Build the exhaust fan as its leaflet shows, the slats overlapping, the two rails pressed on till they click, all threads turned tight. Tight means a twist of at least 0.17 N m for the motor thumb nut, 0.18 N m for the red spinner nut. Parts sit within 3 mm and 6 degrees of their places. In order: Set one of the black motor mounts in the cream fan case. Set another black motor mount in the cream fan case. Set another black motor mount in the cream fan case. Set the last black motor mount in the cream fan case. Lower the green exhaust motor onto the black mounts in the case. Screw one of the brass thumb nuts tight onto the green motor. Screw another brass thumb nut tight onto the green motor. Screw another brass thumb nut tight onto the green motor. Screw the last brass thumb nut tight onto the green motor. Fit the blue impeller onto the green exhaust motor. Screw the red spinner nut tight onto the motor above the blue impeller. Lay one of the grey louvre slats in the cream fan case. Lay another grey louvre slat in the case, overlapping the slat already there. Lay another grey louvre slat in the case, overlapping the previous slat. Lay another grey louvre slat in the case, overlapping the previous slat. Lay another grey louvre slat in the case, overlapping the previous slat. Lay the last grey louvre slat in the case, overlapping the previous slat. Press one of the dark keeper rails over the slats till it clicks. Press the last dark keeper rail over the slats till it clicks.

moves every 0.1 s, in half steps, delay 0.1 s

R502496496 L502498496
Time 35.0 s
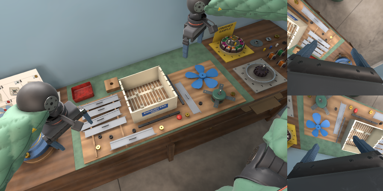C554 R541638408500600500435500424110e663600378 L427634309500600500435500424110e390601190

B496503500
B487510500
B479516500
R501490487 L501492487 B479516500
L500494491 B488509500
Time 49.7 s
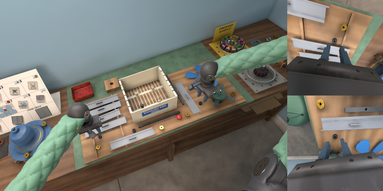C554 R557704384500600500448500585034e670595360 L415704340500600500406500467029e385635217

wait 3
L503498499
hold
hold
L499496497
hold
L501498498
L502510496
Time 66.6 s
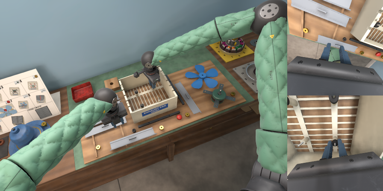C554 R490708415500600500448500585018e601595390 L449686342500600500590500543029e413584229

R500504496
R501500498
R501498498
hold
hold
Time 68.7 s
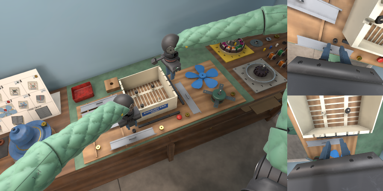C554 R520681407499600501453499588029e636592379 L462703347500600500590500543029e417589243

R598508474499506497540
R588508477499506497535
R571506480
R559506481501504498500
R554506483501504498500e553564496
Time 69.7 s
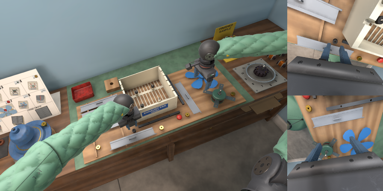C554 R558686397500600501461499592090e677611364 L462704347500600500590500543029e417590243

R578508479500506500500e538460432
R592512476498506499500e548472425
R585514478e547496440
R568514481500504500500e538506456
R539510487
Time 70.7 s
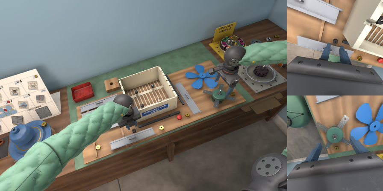C554 R582691390500600500466500594090e692598338 L462704347500600500590500543029e416590243

hold
hold
hold
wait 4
L499512497
L499528497
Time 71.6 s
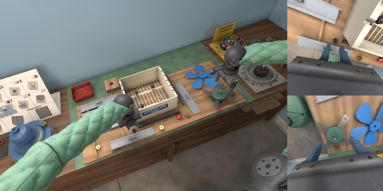C554 R582691390500600500466500594090e692598338 L462704347500600500590500543029e417590243

L501542498
L501548498
L502542496
L502528496
L501512498
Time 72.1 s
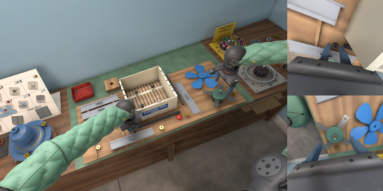C554 R582691390500600500466500594090e692598338 L462715347500600500590500543029e415595247

L501502498
hold
L499498497500500500482
hold
hold
hold
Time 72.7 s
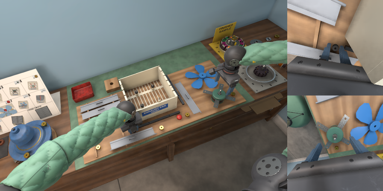C554 R582691390500600500466500594090e692598338 L462717347500600500590500543019e415596248

hold
hold
L501478498
L501456498
L501426498
L504400500e513464477
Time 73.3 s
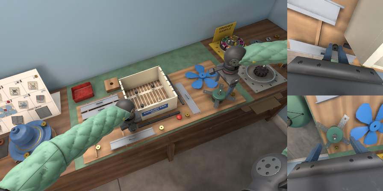C554 R582691390500600500466500594090e692598338 L462711347500600500590500543019e416594247

L511384509e521458483
L521386521e525466498
L538404542e536478527
L555430563e547492557
L569468580e556510583
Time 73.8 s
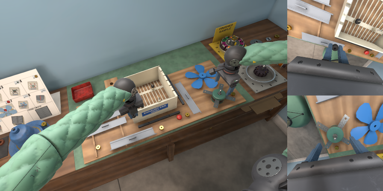C554 R583691390500600500466499594090e692598338 L468683354500600500590500543019e422583243

L576498588e560524598
L578522589e562536604
L574532583e562542599
L575538581
L570536578
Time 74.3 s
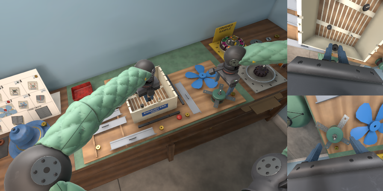C554 R582691390500600500466500594090e692598338 L489687378500600499590500543019e438588266

L552530559
L537526539
L517522516
L504520502
L499520497
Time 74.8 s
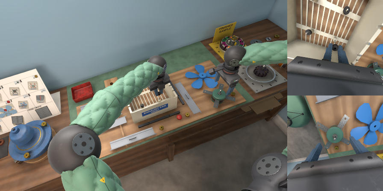C554 R582691390500600500466500594090e692598338 L499695390500600500590500543019e448597280

L501518498
L501514498
L499506497
L499500497
L499498497
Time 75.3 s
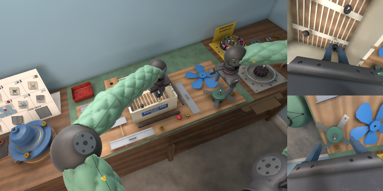C554 R582691390500600500466500594090e692598338 L499699390500600500590500543019e448599282

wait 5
L500498496
L500500496
L499502497
L499506497
L499508497
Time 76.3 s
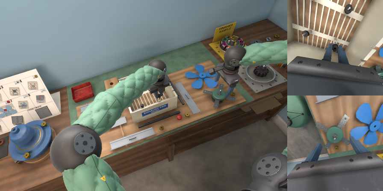C554 R582691390500600500466500594090e692598338 L499700390500600500590500543019e448599282

L501508498
L502506496
L502506496
L499506497
L499506497
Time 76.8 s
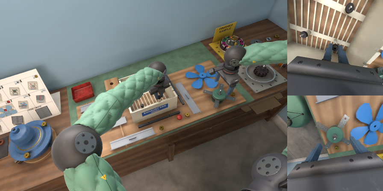C554 R582691390500600500466500594090e692598338 L499703390500600500590500543019e448601282

L501506498
L501508498
L501508498
L499508497
L500506496
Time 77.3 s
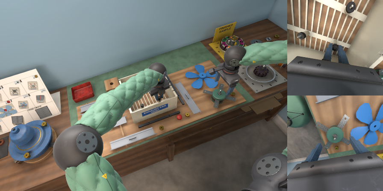C554 R582691390500600500466500594090e692598338 L499706390500600500590500543019e448602283

L500506496
L499506497
L499508497
L501508498
L501506498
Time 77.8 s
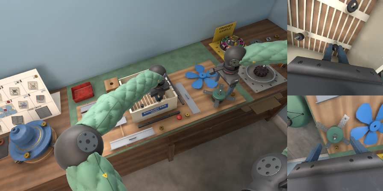C554 R582691390500600500466500594090e692598338 L499708390500600500590500543019e447604284

L501508498
L501498498
hold
hold
hold
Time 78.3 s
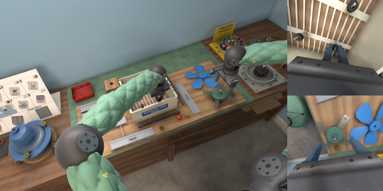C554 R582691390500600500466500594090e692599338 L499708390500600500590500543019e448604284

hold
hold
L500498496500500500510
hold
hold
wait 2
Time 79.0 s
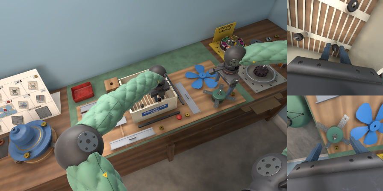C554 R582691390500600500466500594090e692598338 L499709390500600500590500543029e447604284

R502508496 L501484498
R500526496 L501468498
R500548496 L496442494
R500568496 L492414490
R502566496 L478404470
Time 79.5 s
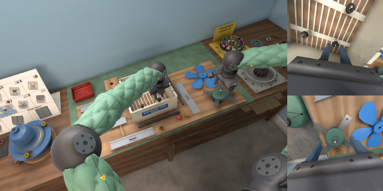C554 R582699390500600500466500594090e691600340 L498700389500600500590500543029e447601282

R501550498 L459414446
R499530497 L438436423
R500512496500500500472 L426460411e443468428
L422480407e440476424
L422492407500500500508e440486424
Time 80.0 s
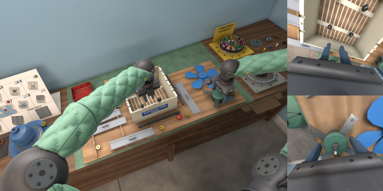C554 R582710390500600500466500594088e690603345 L484683372500600501590500543029e436588264

L422502407e440494424
L423504405e441498422
L424504406e446500422
L424504408e449502419
L424504408e452506418
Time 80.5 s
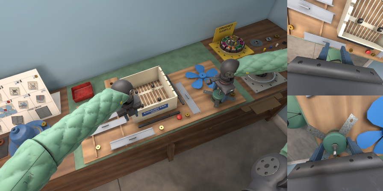C554 R582709390500600500466500594071e690603345 L463684348500600501590500543037e419584240

L427504414e454508422
L444502430
L461500451
L478500472
L492498488
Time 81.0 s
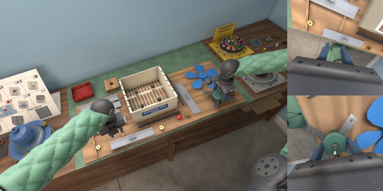C554 R582709390500600500466500594071e690603345 L447686330500600501590499543037e408584219

hold
hold
R501494498
R501480498
R499458497
R492424498
